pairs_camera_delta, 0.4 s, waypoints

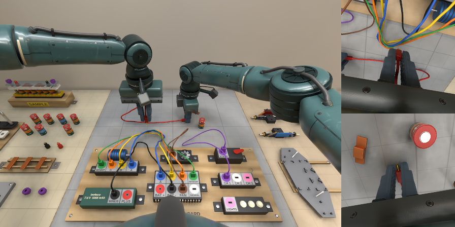R 68 20 680, 1 73 68, 9 68 -73, 11. L -77 10 524, 1 73 68, -100 1 1, 10. Base. Head 0 43. Camera 1294, 0 -73 -68

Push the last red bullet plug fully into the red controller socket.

R: position x=-2 y=-15 z=-17 rotation rx=+0.2 ry=-0.1 rz=+1.2 grip=-11 | L: position x=-4 y=+13 z=-16 grip=-10 | base forward=+0 left=+0 turn_left=+0.0
